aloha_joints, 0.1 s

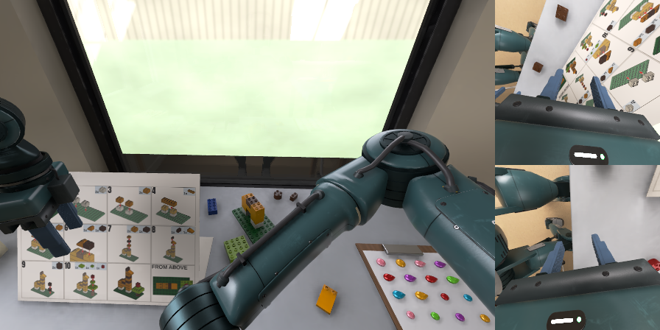R joints 97 -4 -106 123 86 -73 24, 203 54 813, 1 1 -100, 97 22 1, 51. L joints 107 79 -90 122 102 -102 156, 348 336 961, 0 -1 -100, 93 36 0, 52. Torso joints 303. Base. Camera 119 4 1254, 85 4 -52, 4 -100 0
[1.864, 1.377, -1.566, 2.138, 1.781, -1.777, 2.728, 0.47, 1.696, -0.071, -1.844, 2.154, 1.507, -1.268, 0.422, 0.47, 0.303, 0.000, 0.000, 0.000]

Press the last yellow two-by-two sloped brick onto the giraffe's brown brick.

[1.854, 1.505, -1.545, 2.050, 1.732, -1.842, 2.692, 0.47, 1.696, -0.071, -1.844, 2.154, 1.508, -1.269, 0.422, 0.47, 0.303, 0.000, 0.000, 0.000]
